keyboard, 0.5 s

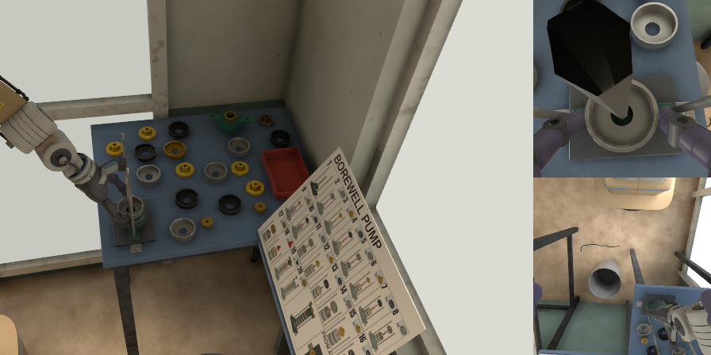R -416 637 558, 0 100 0, -28 0 96, 126, tips 0 -74 146, 0 74 147. L -200 1014 780, 50 86 12, 23 0 -97, 51, tips 0 34 145, 0 -34 146. Base. Camera 1080, 8 75 66, 99 -11 0

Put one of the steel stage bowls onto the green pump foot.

R> a1 L> r3 x15
